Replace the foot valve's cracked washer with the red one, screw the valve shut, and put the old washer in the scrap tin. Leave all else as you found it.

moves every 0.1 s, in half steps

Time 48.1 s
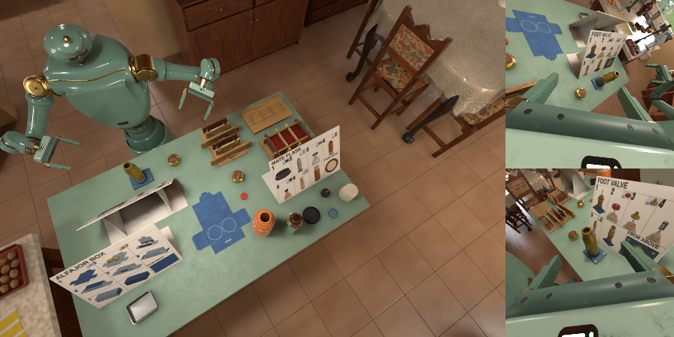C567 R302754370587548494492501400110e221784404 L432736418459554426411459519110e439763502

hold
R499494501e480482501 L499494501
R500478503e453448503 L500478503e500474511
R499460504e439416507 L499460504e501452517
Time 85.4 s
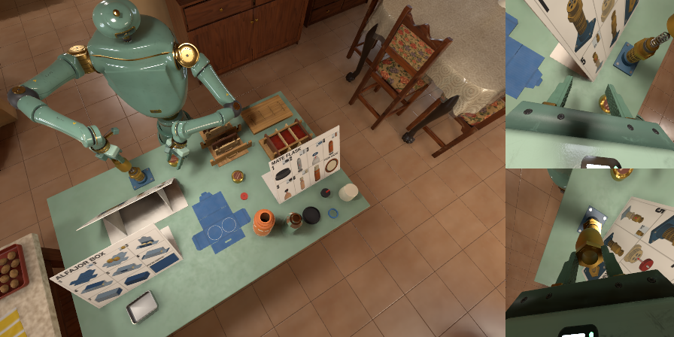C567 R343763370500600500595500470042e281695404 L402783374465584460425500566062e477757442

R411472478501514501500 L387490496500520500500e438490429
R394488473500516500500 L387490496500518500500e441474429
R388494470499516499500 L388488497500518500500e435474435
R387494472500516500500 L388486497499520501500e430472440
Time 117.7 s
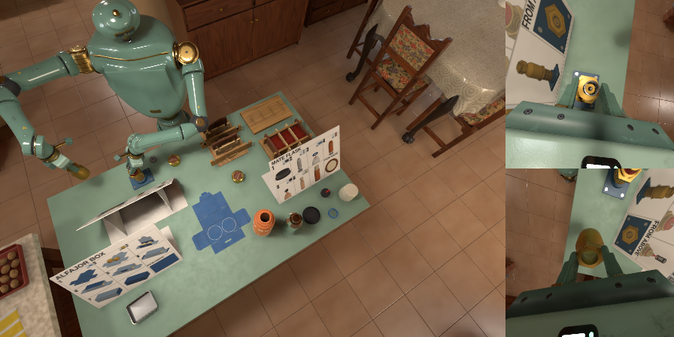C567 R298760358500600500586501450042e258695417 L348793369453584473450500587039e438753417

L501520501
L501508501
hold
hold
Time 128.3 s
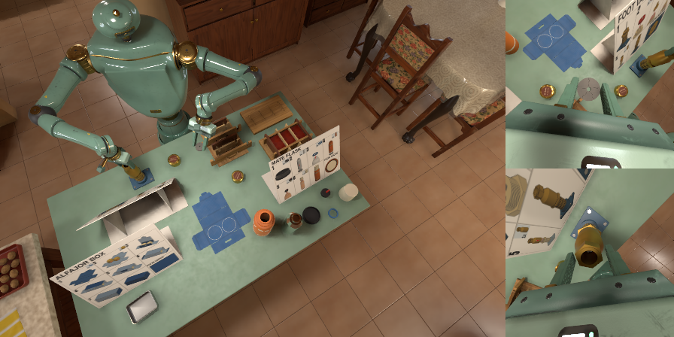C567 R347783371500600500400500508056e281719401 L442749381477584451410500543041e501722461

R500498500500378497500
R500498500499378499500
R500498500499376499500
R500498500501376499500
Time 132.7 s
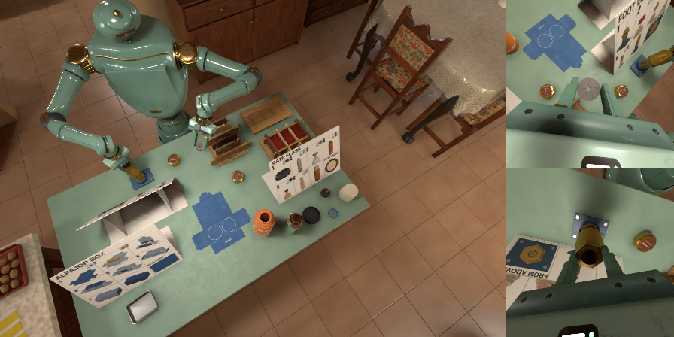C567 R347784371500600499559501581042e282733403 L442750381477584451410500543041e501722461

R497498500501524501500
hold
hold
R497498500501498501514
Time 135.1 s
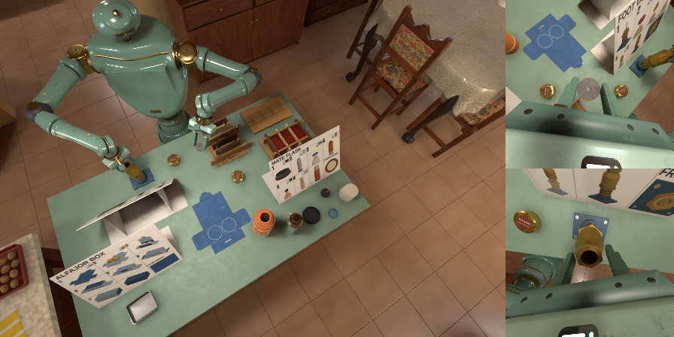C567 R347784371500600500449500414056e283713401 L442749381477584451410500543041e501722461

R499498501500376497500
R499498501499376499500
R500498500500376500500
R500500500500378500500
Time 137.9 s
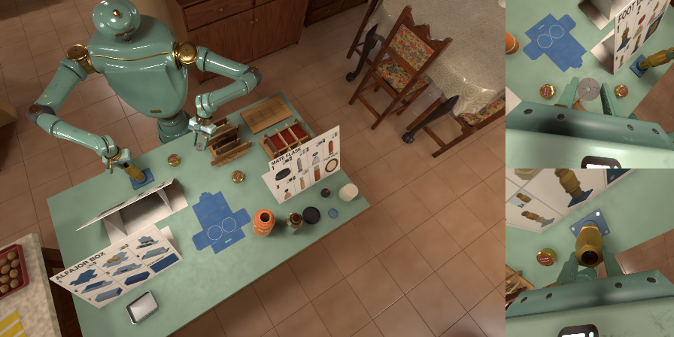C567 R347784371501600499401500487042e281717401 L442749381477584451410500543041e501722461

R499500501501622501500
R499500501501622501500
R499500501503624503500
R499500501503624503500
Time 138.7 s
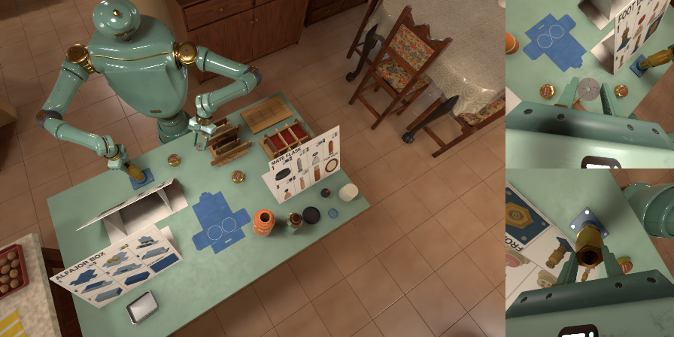C567 R347784371500600499509501600042e281728402 L442749381477584451410500543041e501722461

R499498501501614501500
R499498501501600501500e506530505
R499498501501562501500
hold
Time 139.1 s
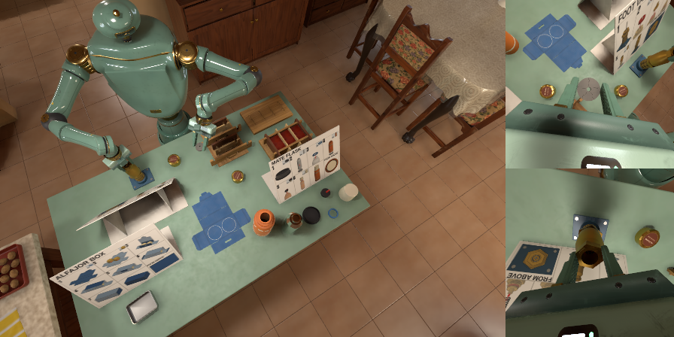C567 R347784371500600499562501578042e282734404 L442749381477584451410500543041e501722461

hold
hold
R499498501503500500514
hold
hold
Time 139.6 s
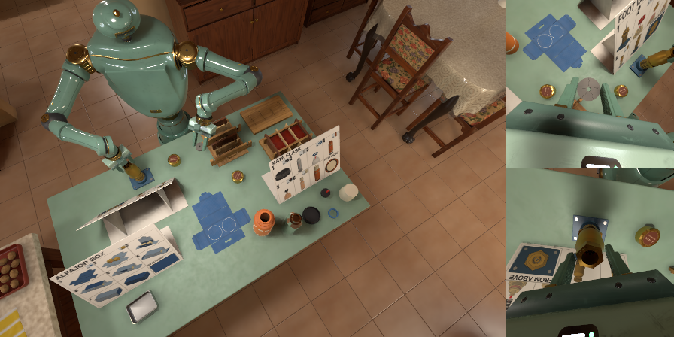C567 R347784371500600500563500578056e282734403 L442749381477584451410500543041e501722461

R499500501500498500500
R500500500500476500500
R500498500500438500500
R500498500499406499500
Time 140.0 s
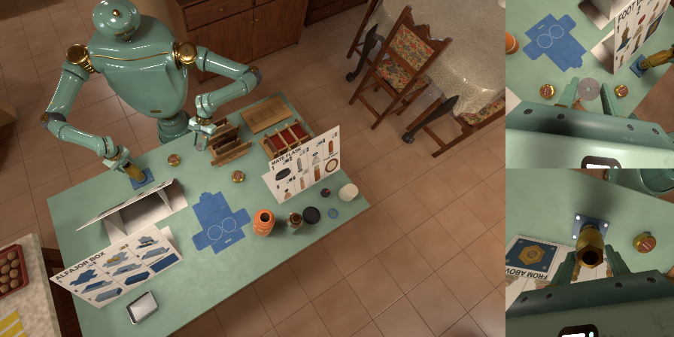C567 R347784371500600500546500589056e282732403 L442749381477584451410500543041e501722461

R500500503500386497500
R500498503501378499500
R500498500500376500500
R500498500499376499500
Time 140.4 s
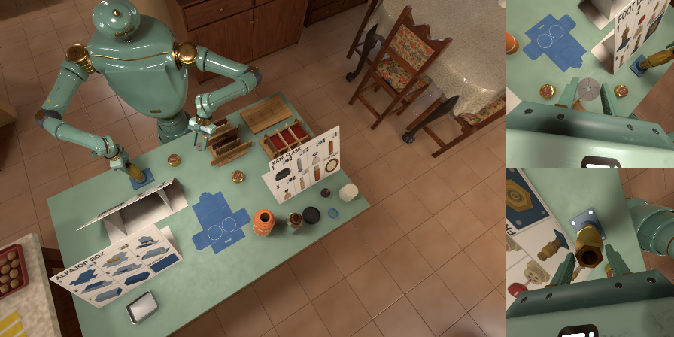C567 R347784371500600500464500593056e281726402 L442749381477584451410500543041e501722461

R499500501500376497500
R499498501501378499500
R500498500500378500500
R500498500499376499500
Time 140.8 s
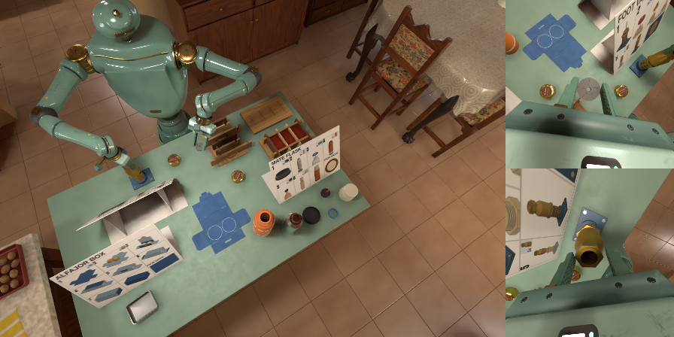C567 R347784371500600500409500540056e282720401 L442749381477584451410500543041e501722461

R499500501500376497500
R499500501501376499500
R500500500500376500500
R501498501500378500500
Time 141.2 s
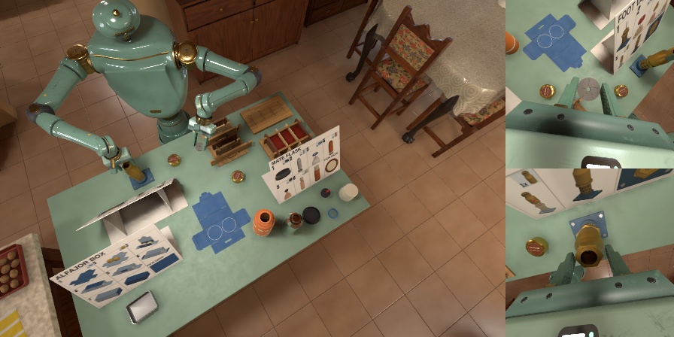C567 R347784371500600500417500444056e282715401 L442749381477584451410500543041e501722461

R500498503501378499500
R499498501500376497500
R500498500500378497500
R500498500501378499500
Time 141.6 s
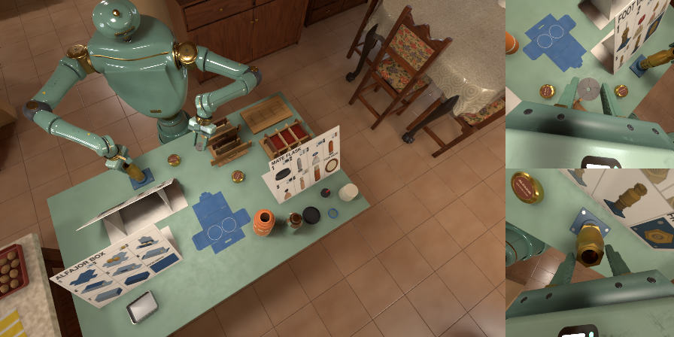C567 R347784371500600500481500402056e283710401 L442749381477584451410500543041e501722461

R500500500501378499500
R500500500501376499500
R499500501500376500500
R499498501499386499500
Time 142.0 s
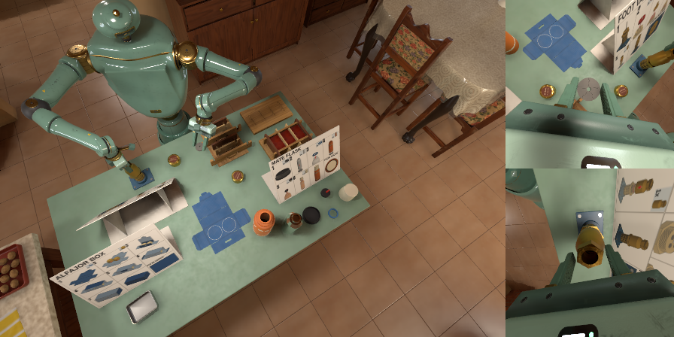C567 R347784371500600500573500431056e284707400 L442749381477584451410500543041e501722461

R500498503501402499500
R500498503501426499500
R500498500500452500500
R500500500500474500460
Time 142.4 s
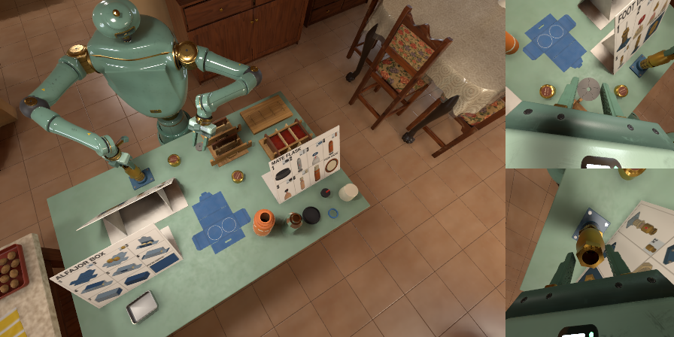C567 R347784371500600500597500477056e285705400 L442749381477584451410500543041e501722461

R500500500500490500460
R499500501500498500460
R499500501500500500490
R499500501500524500490
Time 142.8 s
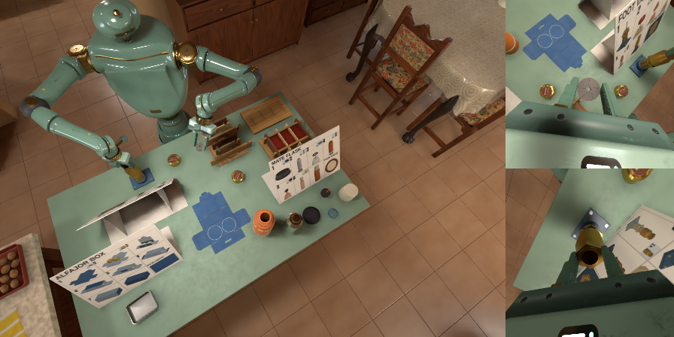C567 R347784371500600500599500485042e285705400 L442749381477584451410500543041e501722461

R499500501500564500490
R499500501499598501500
R497500500500616503500
R497500500500622503500
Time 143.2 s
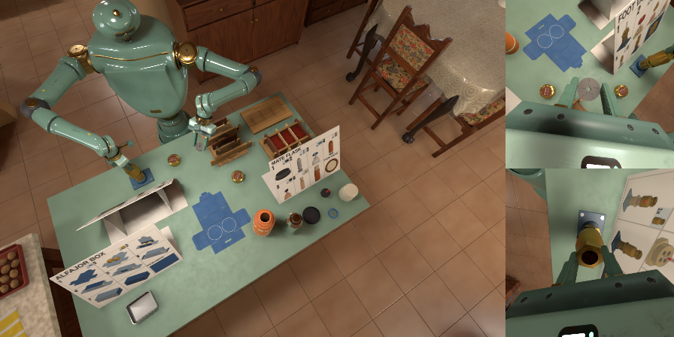C567 R347784371500600500579500439042e284707400 L442749381477584451410500543041e501722461

R497500500500624503500
R497500500500624503500
R497500500500624503500
R497500503501624501500e494526500
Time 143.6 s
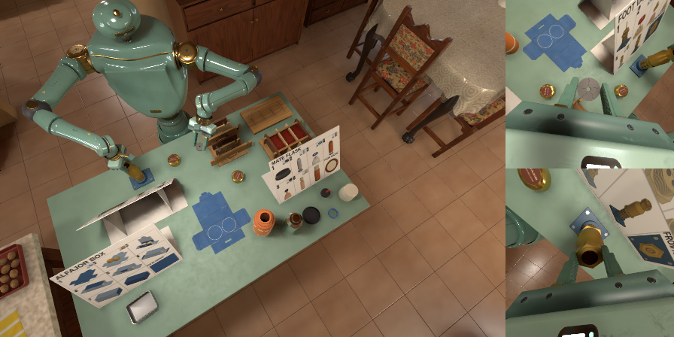C567 R347784371500600499491499400042e283710401 L442749381477584451410500543041e501722461

R497500503501624501500
R499500501501624501500
R499500501501622501500
R499500501501624501500
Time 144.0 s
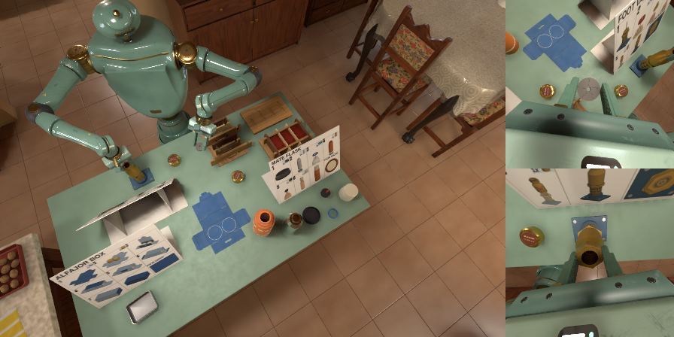C567 R347784371500600499417500445042e282715401 L442749381477584451410500543041e501722461

R499500501501624501500
R497500503501624501500
R499500501501624501500
R499500501501622501500
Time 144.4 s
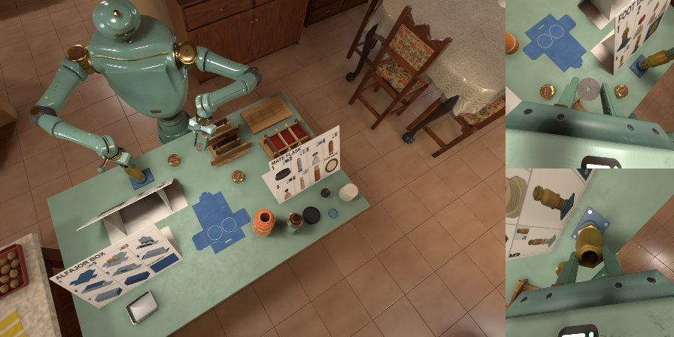C567 R347784371500600499405501531042e281720401 L442749381477584451410500543041e501722461

R499500501501624501500
R499500501501624501500
R499500501501624501500
R499500501501622501500
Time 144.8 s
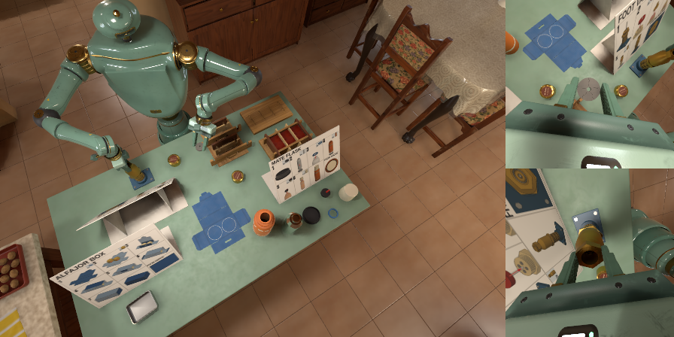C567 R347784371500600499465501594042e281726402 L442749381477584451410500543041e501722461

R499500501503622500500
R499500501503620500500
R499500501503612500500
R499500501503582500500
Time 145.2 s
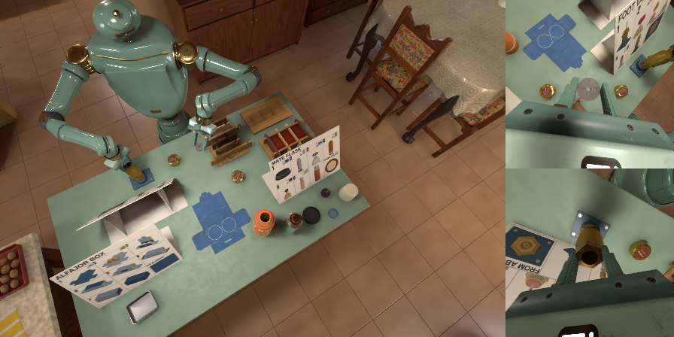C567 R347784371500600499548501588042e282732403 L442749381477584451410500543041e501722461

R499500501503540500500
hold
hold
R499498501501498499514
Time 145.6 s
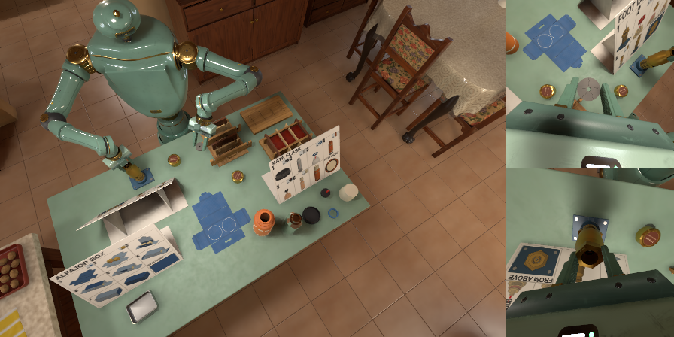C567 R347784371500600499563501578042e282733403 L442749381477584451410500543041e501722461

hold
hold
hold
R500500500500494500500
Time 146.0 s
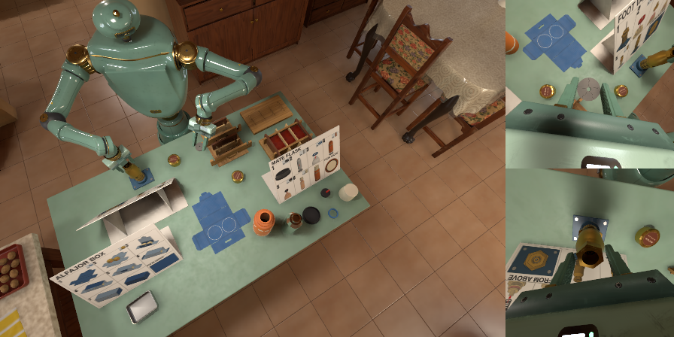C567 R347784371500600500563500578056e281733403 L442749381477584451410500543041e501722461

R500500500500460500500
R500498500500420500500
R499498501500394500500
R499498501500382500500
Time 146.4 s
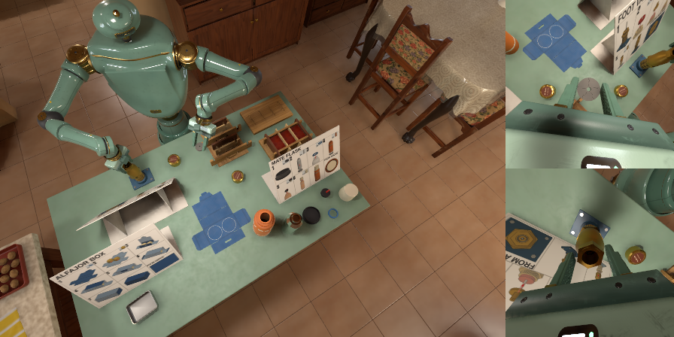C567 R347784371500600500518500598056e281729402 L442749381477584451410500543041e501722461

R499500501501378499500
R500498500501376499500
R500498500500378497500
R501498501500376497500
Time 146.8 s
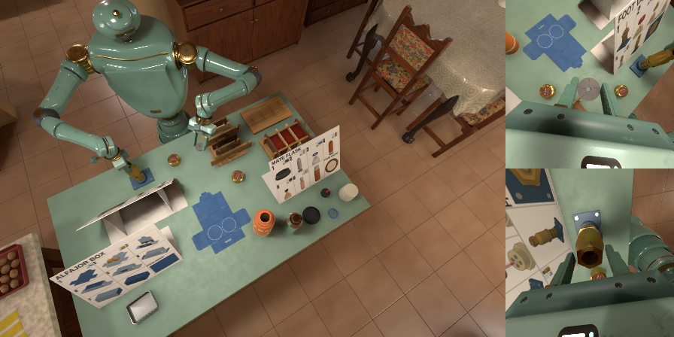C567 R347784371500600500444500583056e281723401 L442749381477584451410500543041e501722461

R500500503499376499500
R499498501499376499500
R499498501500378500500
R500498500501378499500
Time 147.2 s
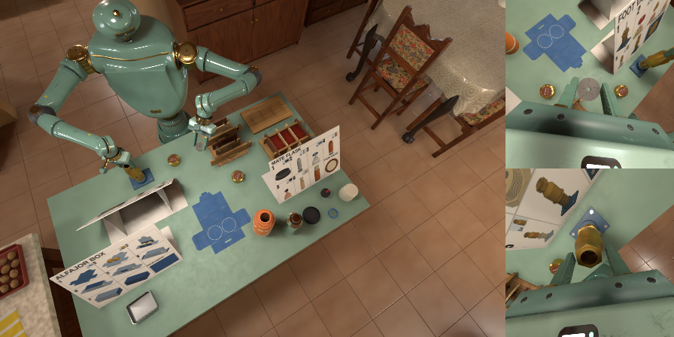C567 R347784371500600500400500496056e282717401 L442749381477584451410500543041e501722461

R500500500501378499500
R500500500501376499500
R500498503500376497500
R500498503500376497500
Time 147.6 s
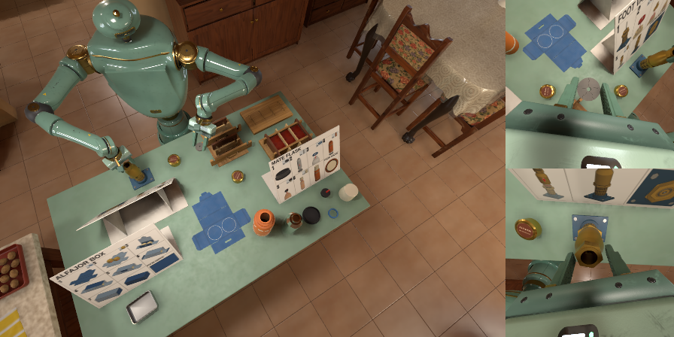C567 R347784371500600500440500420056e283713401 L442749381477584451410500543041e501722461

R499500501500378497500
R500498500500378500500
R500498500500378500500
R500498500501376499500
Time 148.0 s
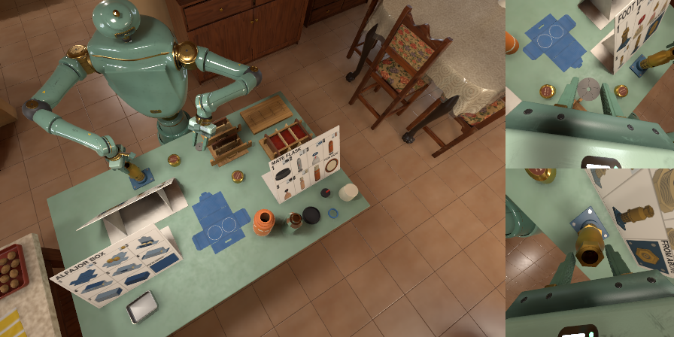C567 R347784371500600500514500401056e284709400 L442749381477584451410500543041e501722461

R499500501501376499500
R500500500500380497500
R501500501500394497500
R500498503500412500500
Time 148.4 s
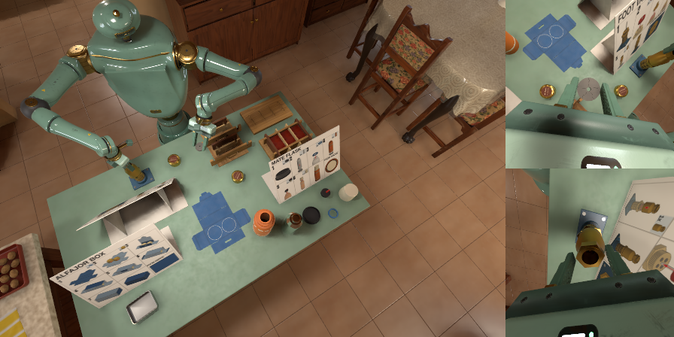C567 R347785371500600500589500455056e285706400 L442749381477584451410500543041e501722461

R500498500500440500500
R500498500500464500460
R499500501500484500460
R499500501501494501460
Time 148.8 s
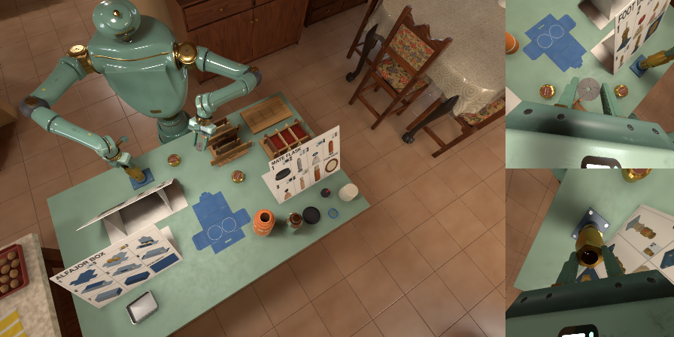C567 R347784371500600500599500485042e285705400 L442750381477584451410500543041e501722461

R499500501501500501490
R499500501500508500490
R499500501500544500490
R499500501501582501500
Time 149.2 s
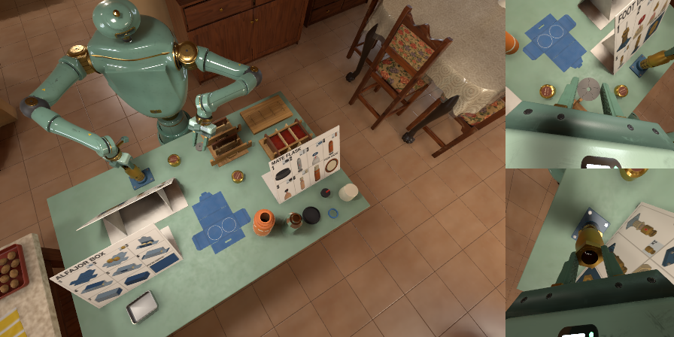C567 R347784371500600500598500480042e285705400 L442749381477584451410500543041e501722461

R499500501500606503500
R499500501500612503500
R499500501500614503500
R499500501500614503500e494522500
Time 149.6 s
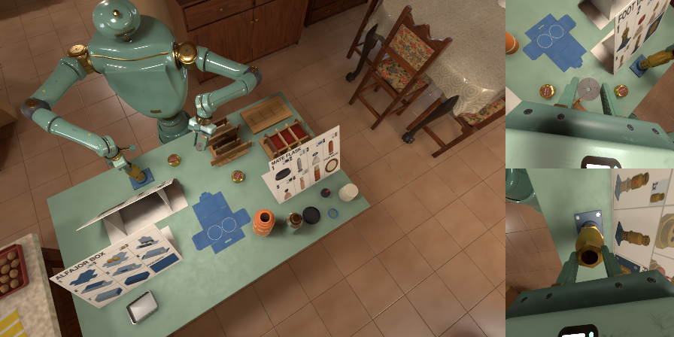C567 R347784371500600500549499413042e284708400 L442749381477584451410500543041e501722461

R499500501501614501500
R499500501501616501500
R499500501501614501500
R499500501501614501500
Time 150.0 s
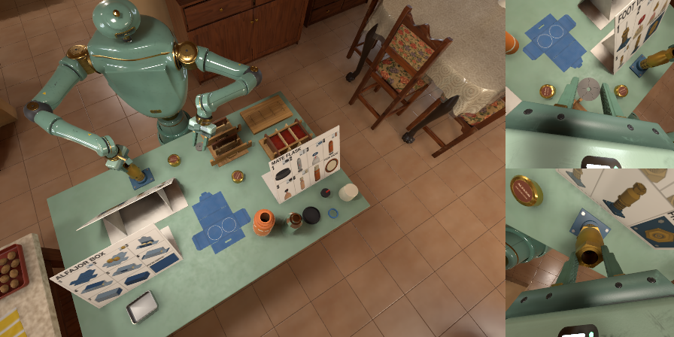C567 R347785371500600499478500402042e283712401 L442749381477584451410500543041e501722461

R499500501501614501500
R499500501501614501500
R499500501501614501500
R499500501501614501500
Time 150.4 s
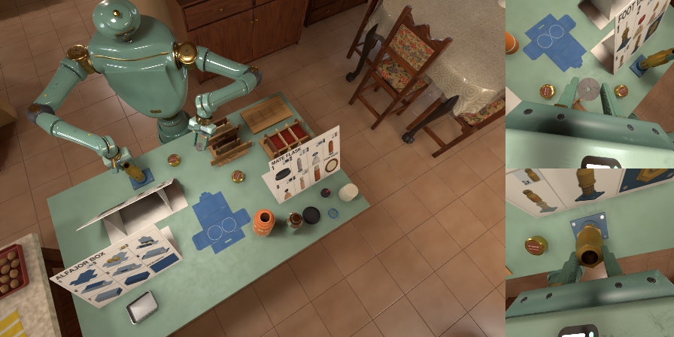C567 R347785371500600499409500459042e282716401 L442749381477584451410500543041e501722461

R499500501501614501500
R499500501501614501500
R497500500501616501500
R497500500501614501500
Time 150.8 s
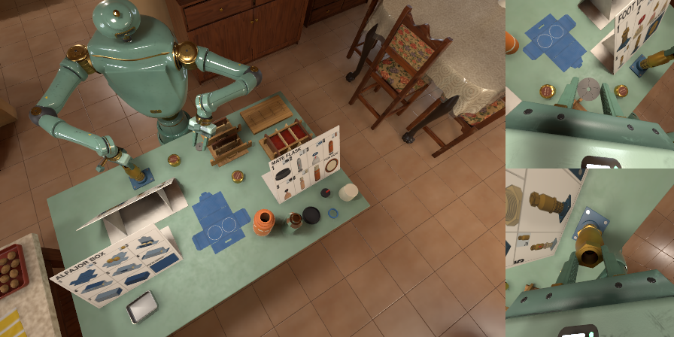C567 R347785371501600499405501530042e281721401 L442749381477584451410500543041e501722461

R497500500501614501500
R497500500503612503500
R497500500503600503500
R497500500501584501500
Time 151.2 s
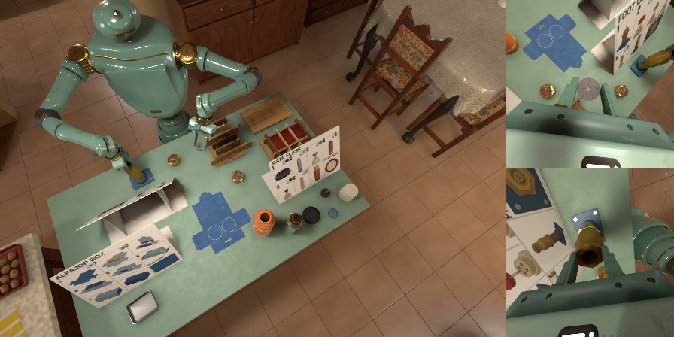C567 R347785371500600499463501593042e281726402 L442749381477584451410500543041e501722461

R497500500501566501500
R497500500501550501500
R497500500501538501500
R497500500501528501500
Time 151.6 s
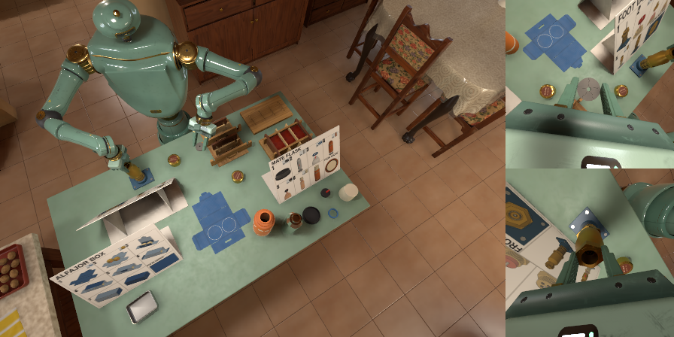C567 R347785371500600499501501600042e281728402 L442749381477584451410500543041e501722461

R497500500501518501500
hold
hold
R499500501500502500523
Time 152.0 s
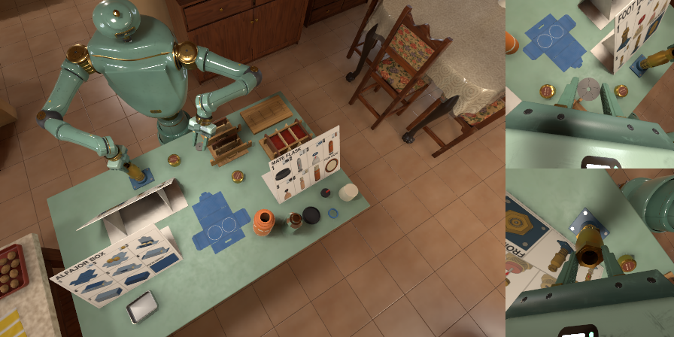C567 R347785371500600500506500600043e281728402 L442749381477584451410500543041e501722461

R499500501500498500500
hold
R501494501
R501472501
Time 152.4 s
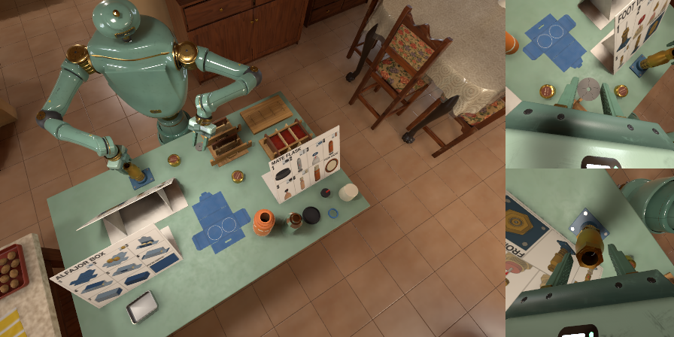C567 R347785371500600500505500600066e281728402 L442749381477584451410500543041e501722461

R500448500501496499500
R499424501500480492500
R499416507499458483500
R499428510496436475500
